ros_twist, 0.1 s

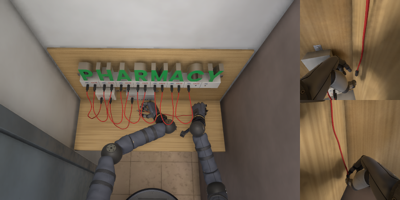R 648 -272 38, 27 -63 -73, 92 40 0, 2, tips 12 33 124, 16 55 126, 6 45 63, -10 43 56, -22 41 51. L 649 74 31, 11 81 -57, -99 9 -6, 16, tips 15 -25 124, 15 -68 125, 7 -44 74, -10 -40 66, -21 -39 60. Base. Camera 190 21 1287, 39 1 -92, 2 -100 0

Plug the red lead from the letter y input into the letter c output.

right_twist: {linear: {x: 0.000, y: 0.000, z: 0.000}, angular: {x: 0.00, y: 0.00, z: 0.00}}
right_gripper: {position: 0.000}
right_thumb: {thumb_x: 0.000, thumb_y: 0.000, thumb_z: 0.000}
right_index: {index_x: 0.000, index_y: 0.000, index_z: 0.000}
right_middle: {middle_x: 0.000, middle_y: 0.000, middle_z: 0.000}
right_ring: {ring_x: 0.000, ring_y: 0.000, ring_z: 0.000}
right_little: {little_x: 0.000, little_y: 0.000, little_z: 0.000}
left_twist: {linear: {x: 0.013, y: -0.010, z: -0.032}, angular: {x: 0.00, y: 0.00, z: -0.08}}
left_gripper: {position: 0.016}
left_thumb: {thumb_x: -0.001, thumb_y: -0.026, thumb_z: 0.000}
left_index: {index_x: 0.001, index_y: 0.021, index_z: 0.000}
left_middle: {middle_x: 0.000, middle_y: 0.000, middle_z: 0.000}
left_ring: {ring_x: 0.000, ring_y: 0.000, ring_z: 0.000}
left_little: {little_x: 0.000, little_y: 0.000, little_z: 0.000}
cmd_vel: {linear: {x: 0.000, y: 0.000}, angular: {z: 0.00}}
